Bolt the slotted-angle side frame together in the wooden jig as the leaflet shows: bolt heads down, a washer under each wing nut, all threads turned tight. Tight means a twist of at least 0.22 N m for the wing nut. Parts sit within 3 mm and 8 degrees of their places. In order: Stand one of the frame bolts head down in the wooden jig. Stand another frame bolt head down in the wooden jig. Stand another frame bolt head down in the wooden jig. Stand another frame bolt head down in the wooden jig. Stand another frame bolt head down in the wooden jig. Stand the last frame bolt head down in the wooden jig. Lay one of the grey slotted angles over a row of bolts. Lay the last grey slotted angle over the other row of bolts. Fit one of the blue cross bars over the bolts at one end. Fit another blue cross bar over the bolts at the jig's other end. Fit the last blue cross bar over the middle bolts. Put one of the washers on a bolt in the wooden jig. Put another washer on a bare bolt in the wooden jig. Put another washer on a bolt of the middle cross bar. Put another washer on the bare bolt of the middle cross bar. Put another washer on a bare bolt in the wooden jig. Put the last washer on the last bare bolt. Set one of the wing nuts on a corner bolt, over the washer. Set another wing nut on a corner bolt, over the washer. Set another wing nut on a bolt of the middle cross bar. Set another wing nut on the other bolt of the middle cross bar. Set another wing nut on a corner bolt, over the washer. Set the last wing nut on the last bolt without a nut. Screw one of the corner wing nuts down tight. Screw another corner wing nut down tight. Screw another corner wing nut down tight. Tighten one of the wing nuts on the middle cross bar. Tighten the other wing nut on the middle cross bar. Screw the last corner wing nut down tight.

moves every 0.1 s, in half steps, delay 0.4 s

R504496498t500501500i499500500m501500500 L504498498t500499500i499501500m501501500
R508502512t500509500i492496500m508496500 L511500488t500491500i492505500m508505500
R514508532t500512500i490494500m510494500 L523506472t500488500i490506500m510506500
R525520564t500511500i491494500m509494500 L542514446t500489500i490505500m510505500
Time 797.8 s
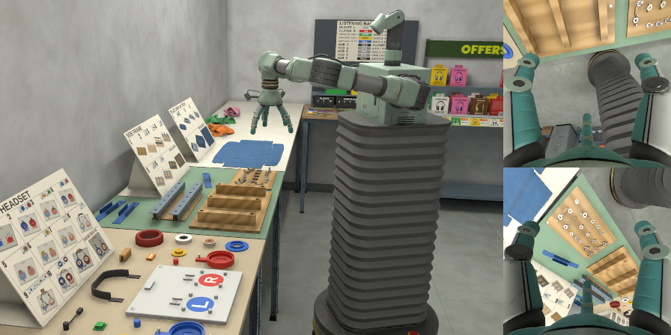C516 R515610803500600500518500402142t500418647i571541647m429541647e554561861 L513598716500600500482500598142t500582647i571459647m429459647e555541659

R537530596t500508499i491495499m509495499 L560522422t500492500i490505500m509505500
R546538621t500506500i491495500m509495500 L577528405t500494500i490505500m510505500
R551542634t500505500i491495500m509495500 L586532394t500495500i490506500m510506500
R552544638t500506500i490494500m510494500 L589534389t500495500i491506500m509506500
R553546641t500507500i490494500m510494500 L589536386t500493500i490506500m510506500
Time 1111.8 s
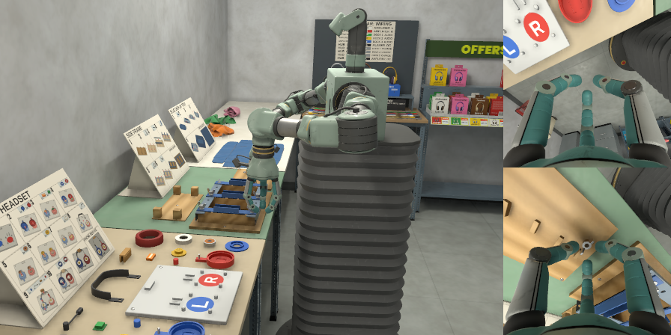C516 R506665768500600500500500400030t500477647i520511646m480512646e553591817 L503627584500600500507500600021t500519646i516491647m484491647e556561538

Rt500506499i496498500
Rt500506500i496498500m504498500
Ri496498500m499500500
Rt500502500i496497500
Rt500502498i497498498m503498498
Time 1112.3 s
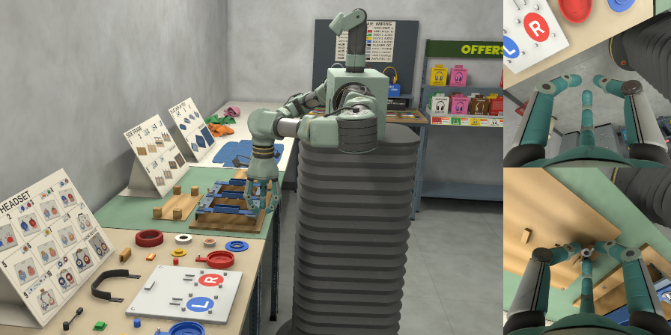C516 R506671768501600500493500400023t500482647i518510647m483510646e553594816 L503627584500600500507500600021t500519646i516491647m484491647e556561538

R503502500t500503498i497497498m506496498
Rt500504498
hold
R501490501m501497500
R501468501
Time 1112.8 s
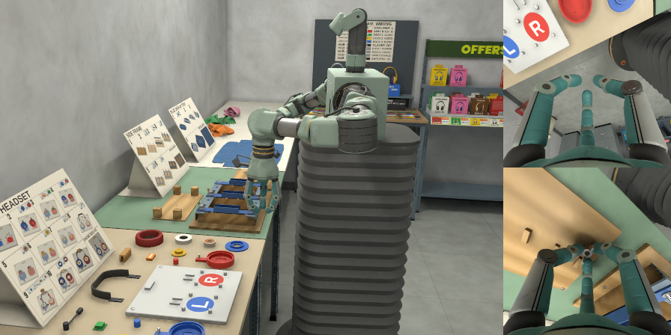C516 R506671767500600500493500400018t500485647i514509647m483510646e553594816 L503627584500600500507500600021t500519646i516491647m484491647e556561538

R501444499500490500500
R500428494500472500500
R498434487500446500500
R495452482500422500500
R493470478500402500500e467472497
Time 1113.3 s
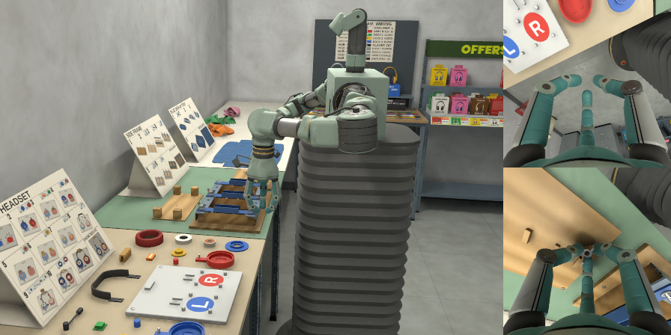C516 R506669768501600500493500400015t500485646i513508646m486509646e553593816 L503627584500600500507500600021t500519646i516491647m484491647e556561538

R492478473500386500500e463476493
R492480473500376500500
R492480471500372500500
R493478472499370499500
R492478471499370499500
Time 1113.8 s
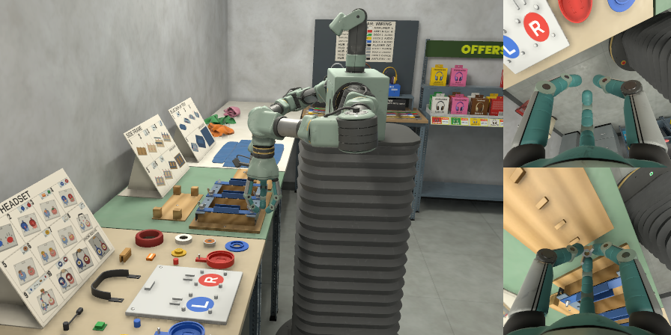C516 R505657765500600500536500407015t500485647i513508646m486508647e550587817 L503627584500600500507500600021t500519646i516491647m484491647e556561538

R492478473500370500500i499497499m501496498
R493480472500372500500
R493480472500372500500
R499480472500372500500
R503480473499370501500
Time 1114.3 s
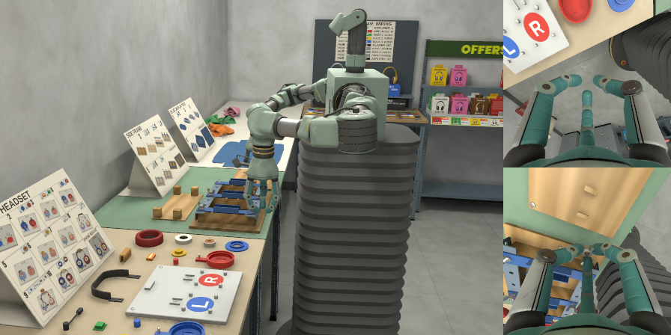C516 R503653758500600500598500478015t500485647i513508646m486508647e542582815 L503627584500600500507500600021t500519646i516491647m484491647e556561538

R509484473497370500500e471466487
R512490473499370499500
R514494473500370500500m501498499
R514498473500372500500
R514500473500372500500
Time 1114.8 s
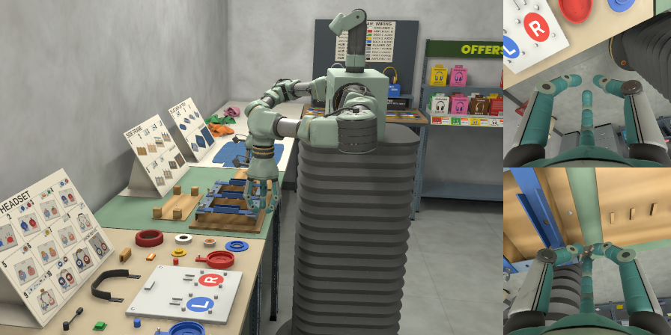C516 R501649752500600501571500571015t500485647i513508646m486507646e534576812 L503627584500600500507500600021t500519646i516491647m484491647e556561538

R513504474500372500500
R514506473500370500500
R516506474499370499500
R514508473499370499500
R513508474500374500500e462468470
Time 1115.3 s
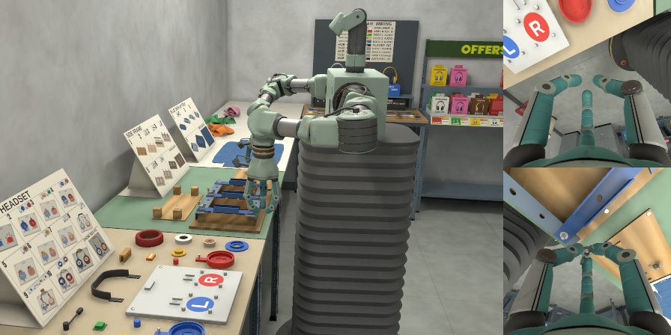C516 R504648745500600500478500598015t500485647i513508646m486508646e528570809 L503627584500600500507500600021t500519646i516491647m484491647e556561538

R513508477500380500500
R513506480500396500500
R509504484499420499500
R507502490499448499500
R504500496500474500500
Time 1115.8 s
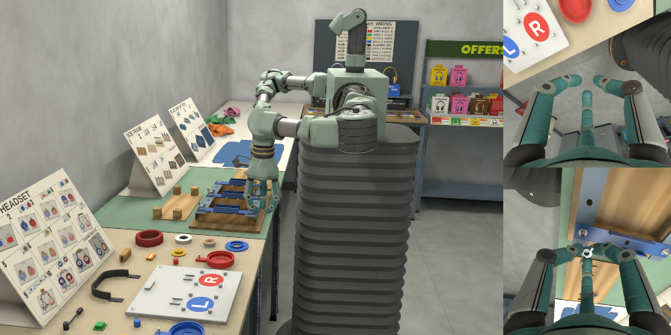C516 R507650739500600500406500534015t500485647i513508646m486508646e520565803 L503627584500600500507500600021t500519646i516491647m484491647e556561538

hold
hold
hold
R504504498
R506512497
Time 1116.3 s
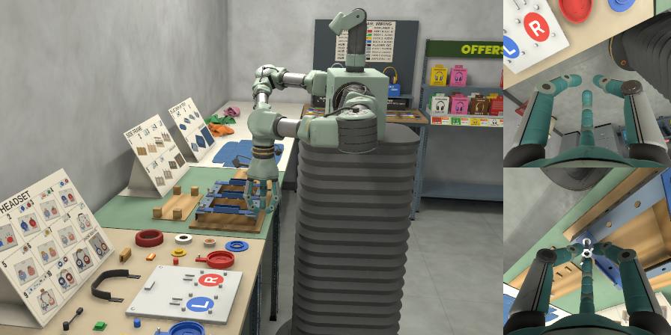C516 R508652736501600500403501478015t500485647i513508646m486508646e515560798 L503627584500600500507500600021t500519646i516491647m484491647e556561538

R506520497
R504520501
R501512501499500501500t500505498i499497499m500498500
R501504501
hold
hold
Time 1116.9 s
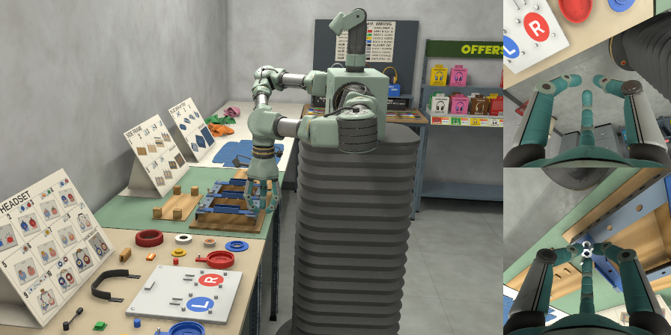C516 R509654735501600500403501477015t500485647i513508646m486508646e514562797 L503627584500600500507500600021t500519646i516491647m484491647e556561538

R503502500
R503506500500508500500
R501506501500548500500
R501502501500592500500
R500500503500624500500
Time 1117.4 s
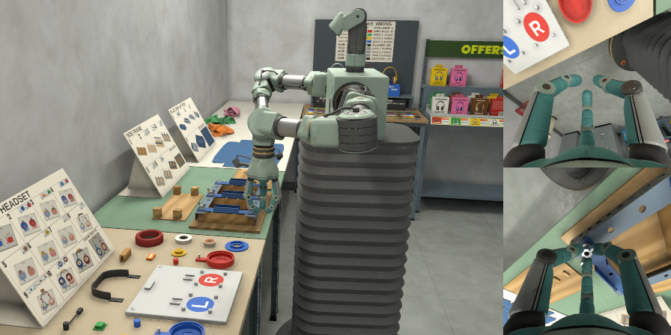C516 R509655735500600500403500477015t500485647i513508646m486508646e514563797 L503627584500600500507500600021t500519646i516491647m484491647e556561538

R501498501500636500500
R502498504500638500500i500499500m501495499
R503498503500638500500
R503500503501638501500
R503500503501638501500
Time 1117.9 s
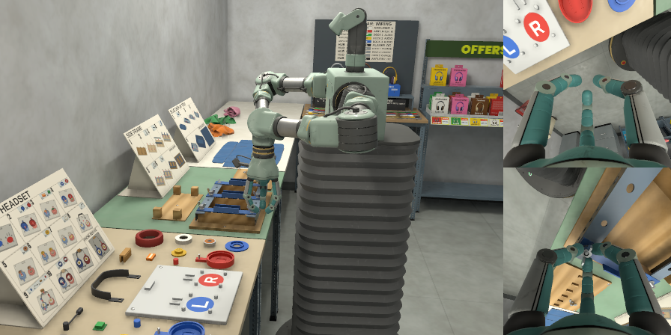C516 R508657735500600500402500522015t500486647i513507646m486509646e516569799 L503627584500600500507500600021t500519646i516491647m484491647e556561538

R503498503501638501500
R503498503499638501500
R503498503499640501500
R504500501500640500500
R504500501500638500500
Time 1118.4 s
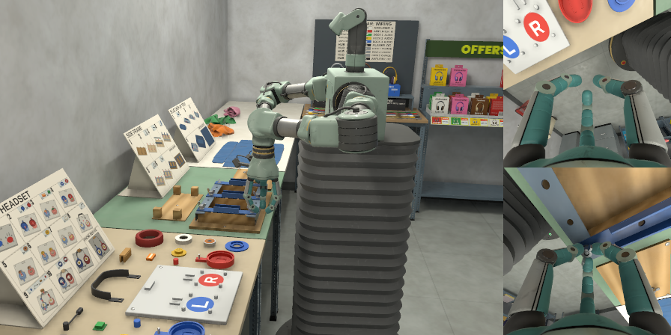C516 R508657735500600500472500596015t500486647i513507646m486509646e522579802 L503627584500600500507500600021t500519646i516491647m484491647e556561538

R504498501500638500500
R504498501501638501500
R504498501500638500500
R504500498500638500500t500504498i497499498m503497498
R504500498500638500500
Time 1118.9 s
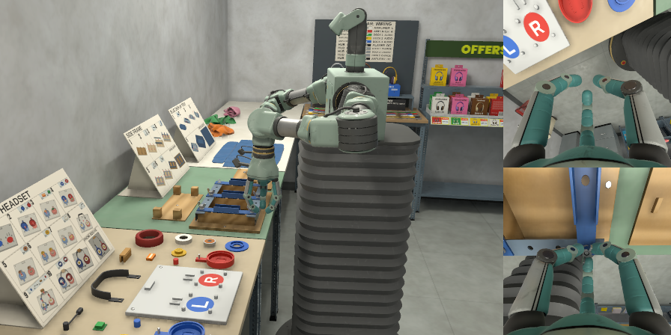C516 R509657736500600500572500570015t500485647i513507646m486509646e527589803 L503627584500600500507500600021t500519646i516491647m484491647e556561538

R504500498500638500500
R503498500500638500500
R503498500500640500500
R503498500500640500500e512534487
R501498499500638500500e502518491
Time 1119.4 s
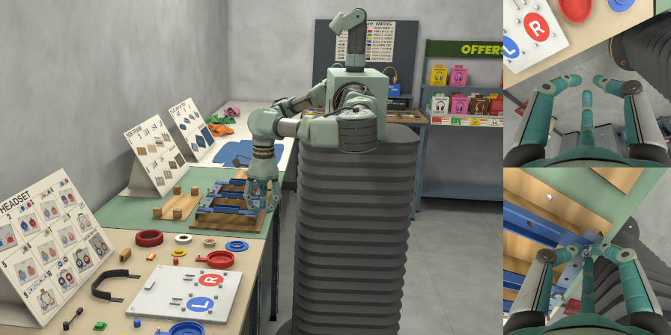C516 R509657735500600500596500471014t500485647i513506645m487510646e532599802 L503627584500600500507500600021t500519646i516491647m484491647e556561538

R501498499500638500500i499500500m501495499e497506494
R501498499500638500500e497502497
R503498500500630500500e499500499
R503498500500592500500
hold
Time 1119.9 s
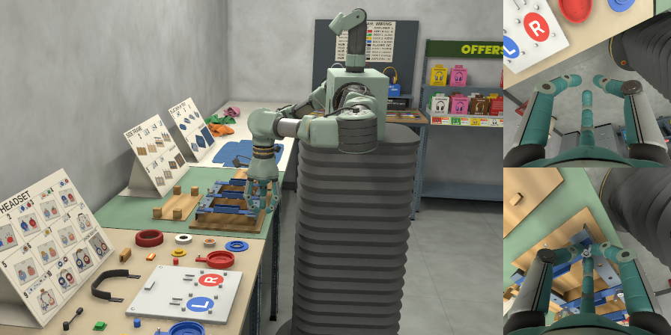C516 R509657735500600500519500402014t500485647i512506645m487510646e536607800 L503627584500600500507500600021t500519646i516491647m484491647e556561538

hold
R501498501
hold
hold
Rt500502499m501498499
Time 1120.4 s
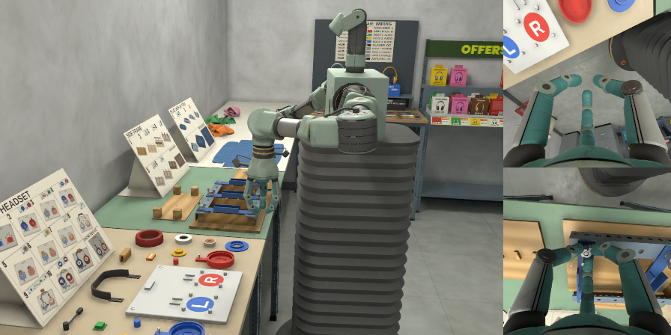C516 R509657735500600500441500419014t500485646i512507645m486509646e535608799 L503627584500600500507500600021t500519646i516491647m484491647e556561538

Rt500501500m500499500
Rt500499500i501501500m499501500
Rt500497500i503502500m498501500
Rm498501500
Rt500499500i501501500
R501490501t500495500i504502501m495502500
R503470503i504503501
R499454513500498500500i505503501m496501500
R494450530500496500500
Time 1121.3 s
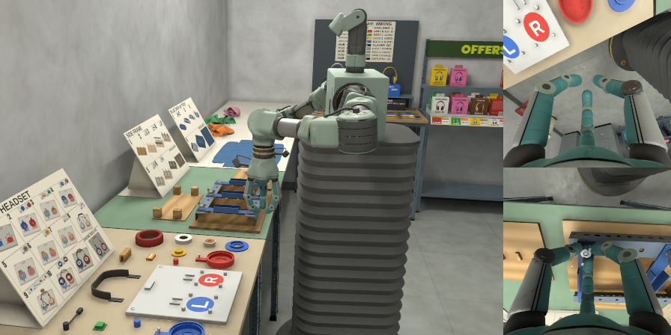C516 R509657735500600500441500419019t500482647i514508645m485510646e535608799 L503627584500600500507500600021t500519646i516491647m484491647e556561538

R487460556500490500500
R482478581500486500500
R476498606500482500500
R473516624500478500500
R469526634500474500500
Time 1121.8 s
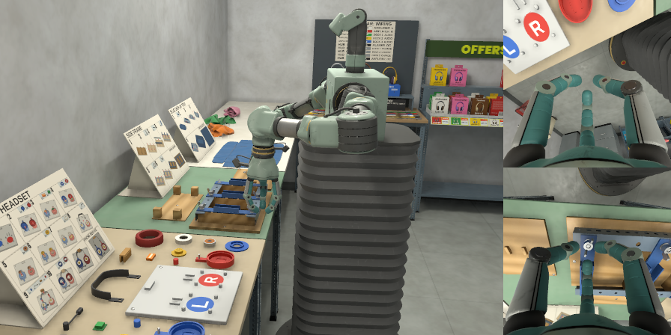C516 R508651737500600500442500419029t500477647i519511646m480512646e534604801 L503627584500600500507500600021t500519646i516491647m484491647e556561538

R466530640500474500500
R466534640500474500500
R466534640499474501500
R467534633500476503500
R471530623501478501500
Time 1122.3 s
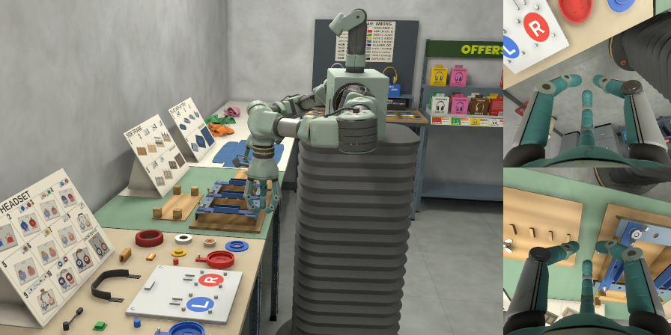C516 R502651760500600500454500411030t500477647i520511646m480512646e548595813 L503627584500600500507500600021t500519646i516491647m484491647e556561538

R476530603501480501500
R483534577501486501500
R491540549501490501500
R495544523
R499538510
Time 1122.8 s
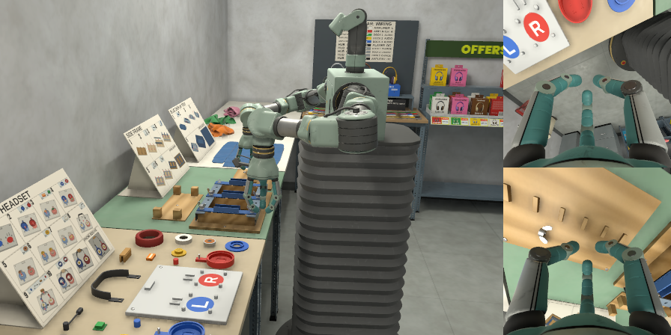C516 R494659790501600499472500404030t500477647i520511646m480512646e558589819 L503626584500600500507500600021t500519646i516491647m484491647e556561538

R503522508
R505508513
R506500517
R506498517
R506496517
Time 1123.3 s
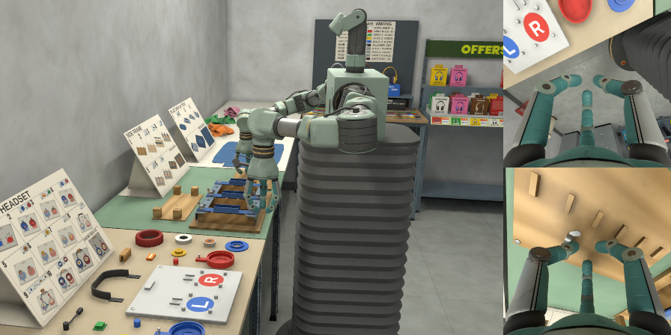C516 R492668801500600500479500402030t500477647i520511646m480512646e558591819 L503626584500600500507500600021t500519646i516491647m484491647e556561538

R505498515t500499500
hold
hold
hold
Rt500498500
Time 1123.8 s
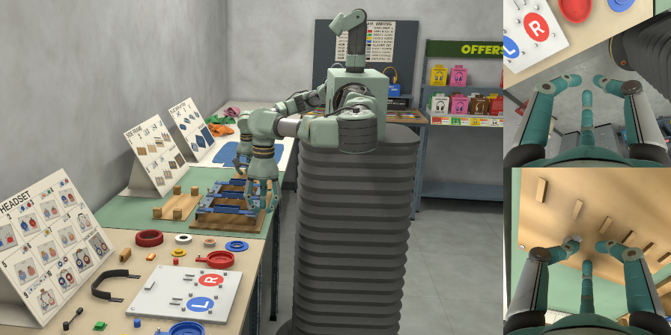C516 R492669805500600500479500402030t500478647i520511646m480512646e559591819 L503626584500600500507500600021t500519646i516491647m484491647e556561538

hold
R501496501
R503494506t500499501
R506490511
R506488514
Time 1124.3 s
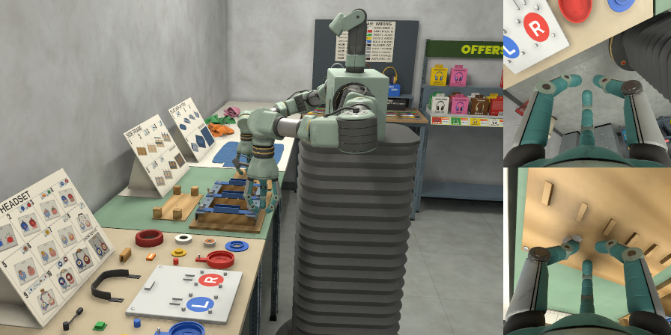C516 R493669806500600500479500402030t500477646i520511646m480512646e559591819 L503626584500600500507500600021t500519646i516491647m484491647e556561538

R506484511
R505468507t500501500
R505458507
R506462517500504500500
R508480529500506500500
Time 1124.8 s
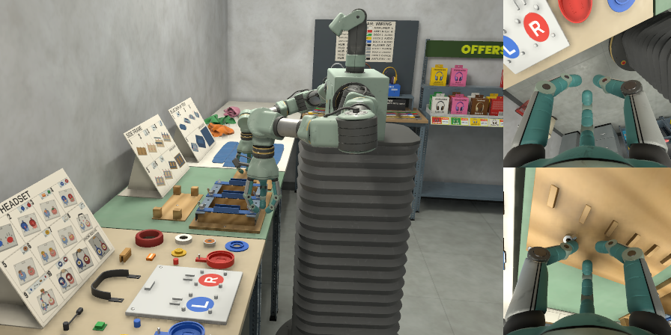C516 R493668808500600500479500402031t500476647i520511646m480512646e560590820 L503626584500600500507500600021t500519646i516491647m484491647e556561538

R511504538500508500500
R511518538500506500500
R508516524500504500500
hold
hold
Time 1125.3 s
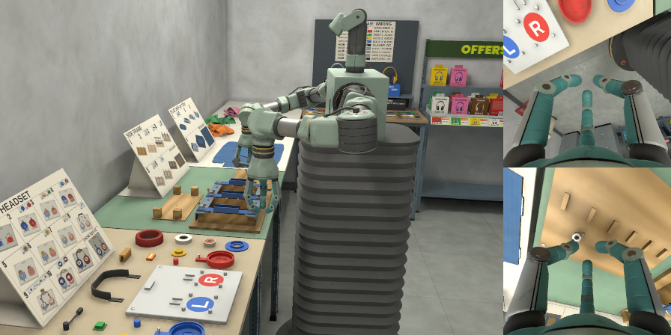C516 R494662811500600500478500403030t500477647i520511646m480512646e562586821 L503626584500600500507500600021t500519646i516491647m484491647e556561538

hold
R503498500
R503498500
R503498500500510500500
R501500499500524500500
R500502497500536500500
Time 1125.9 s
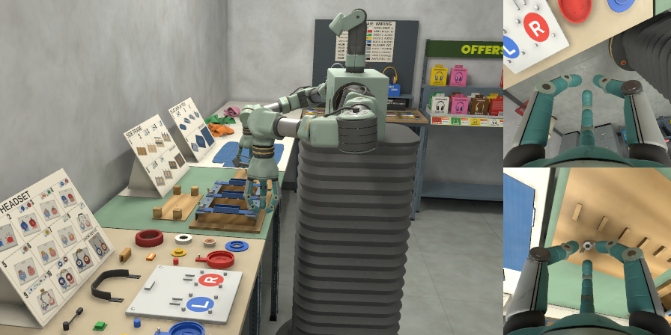C516 R495664816500600500475500403030t500477647i520511646m480512646e563586821 L503626584500600500507500600021t500519646i516491647m484491647e556561538

R500502497500542500500
R500506500500540500500
R501510499500536500500
R501522499500526500500
R501530499t500502500i499499500m501499500
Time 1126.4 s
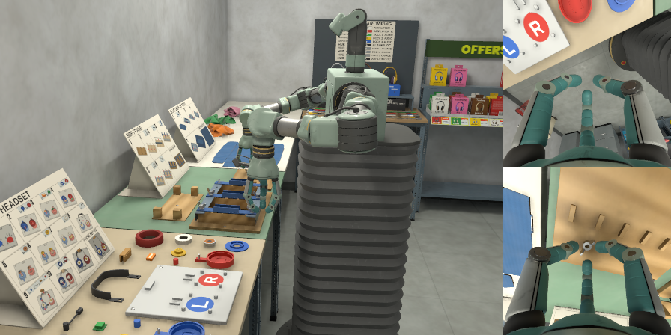C516 R495665815500600500460500408030t500477647i520511646m480512646e563587821 L503626584500600500507500600021t500519646i516491647m484491647e556561538

R501528499t500506500i496498500m504497500
hold
Rt500506500i496498500m504498500
Rt500506500i496497500m504498500
Rt500506500i496497500m504498500
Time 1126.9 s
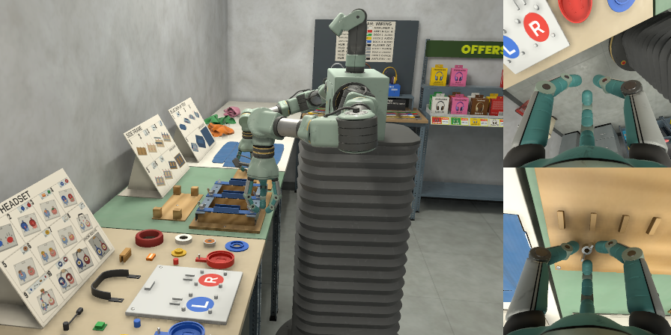C516 R495670815501600500442500419029t500478647i519511646m480512646e562590820 L503626584500600500507500600021t500519646i516491647m484491647e556561538

Rt500502499i496497500m504497500
Rt500500499i500500499m505497500
Ri501500499m505496499
Rt500502499i499499499m501499499
R504502498t500506498i494496498m504498498
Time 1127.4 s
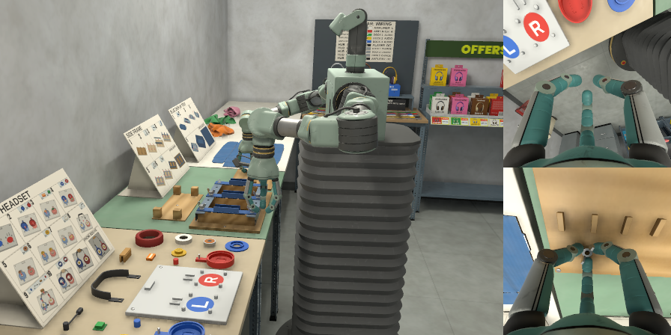C516 R495670816501600500442501419017t500485648i514509647m486509647e562591820 L503626584500600500507500600021t500519646i516491647m484491647e556561538

Rt500505498m503499498
R504500498m503498498
R503484497i496496498
R503462497
R498440493499486501500
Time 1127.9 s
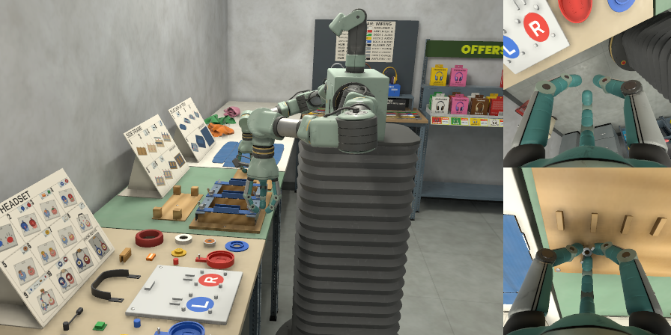C516 R495671816500600500442500419014t500485647i513508647m488507647e562591820 L503627584500600500507500600021t500519646i516491647m484491647e556561538

R495430485500468500500
R490440469500442500500
R484460458500418500500
R479478448500398500500
R476486440500384500500
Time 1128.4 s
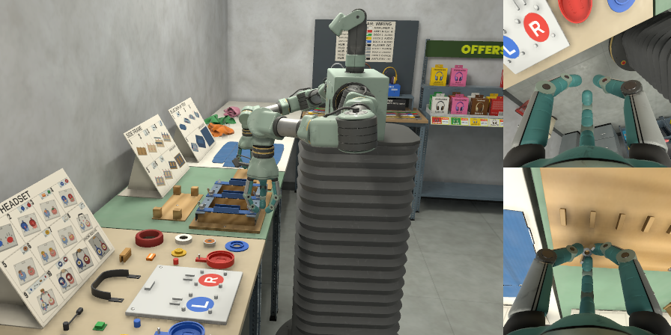C516 R494664815500600500446500416014t500485647i513508647m489507646e562588821 L503626584500600500507500600021t500519646i516491647m484491647e556561538

R475486436500378500500
R473486435500374500500i496495498m502499499
R473486435500372500500
R475486433500372500500
R475484436500372500500
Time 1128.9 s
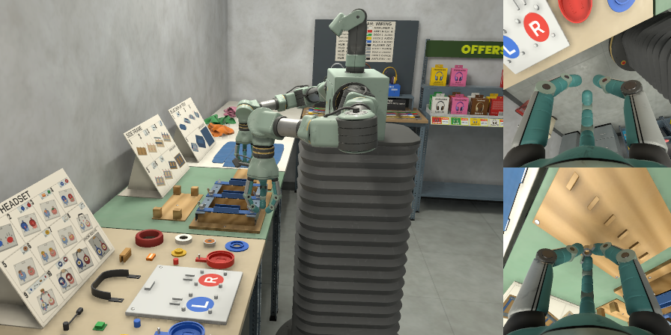C516 R490657804500600500513500401014t500485647i513508647m489507646e558585821 L503626584500600500507500600021t500519646i516491647m484491647e556561538

R475484436499374501500
R475486436497374500500
R475486436500374500500
R475486436500372500500
R475484436500372500500
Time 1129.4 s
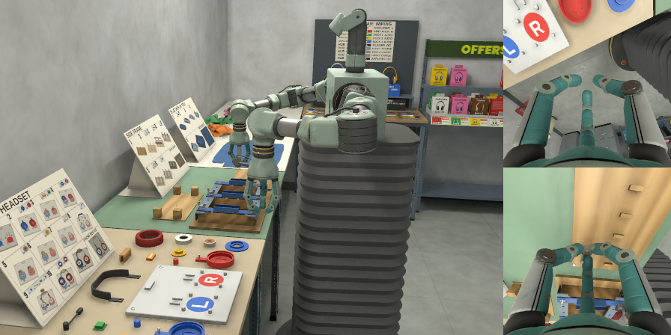C516 R484654790500600501590500457014t500485647i513508647m489507646e549585817 L503627584500600500507500600021t500519646i516491647m484491647e556561538

R475484436500372500500
R473484435499372501500
R475486436499372501500
R475486436500374500500
R475486436500374500500m501498499
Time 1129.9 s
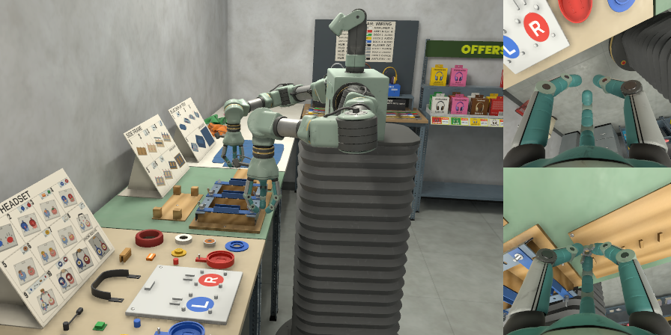C516 R478652775500600500586500551014t500485647i513508647m489507646e538582813 L503627584500600500507500600021t500519646i516491647m484491647e556561538

R475486436500372500500
R475490436500372500500
R475498436500372500500
R475506439500378500500
R478514444499386499500
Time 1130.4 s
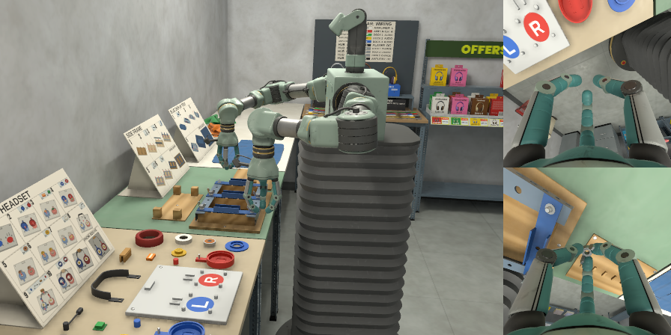C516 R471649760500600500504500600014t500485647i513508647m488507646e526578806 L503627584500600500507500600021t500519646i516491647m484491647e556561538

R483514454499406501500
R487510467499430501500
R494504480499458501500
R498500493500480500500
hold
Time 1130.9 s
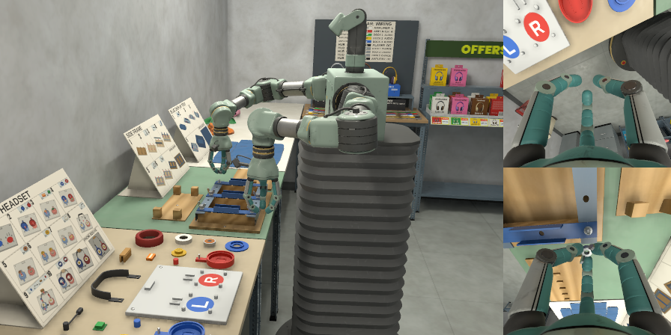C516 R465650746500600500422500562014t500485647i513508647m488507646e515574796 L503627584500600500507500600021t500519646i516491647m484491647e556561538

hold
hold
R503506503
R506514503
R506520503
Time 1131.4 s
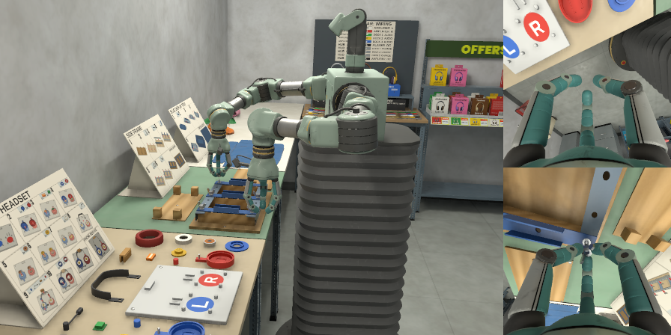C516 R464651743500600500408500540014t500485647i513508647m488507646e511573792 L503627584500600500507500600021t500519646i516491647m484491647e556561538

R503518503
R501512501
hold
hold
hold
R503502503
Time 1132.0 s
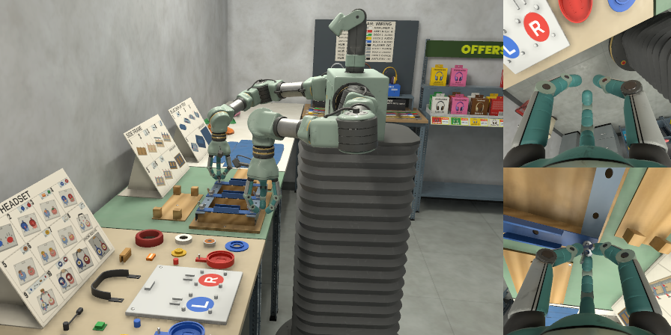C516 R464655743500600500408500540014t500485647i513508647m488507646e511575792 L503627584500600500507500600021t500519646i516491647m484491647e556561538

R503506503500508500500
R503506503500546500500
R504502501500592500500
R504500501500624500500
R506500503500636500500
R506500503500638500500
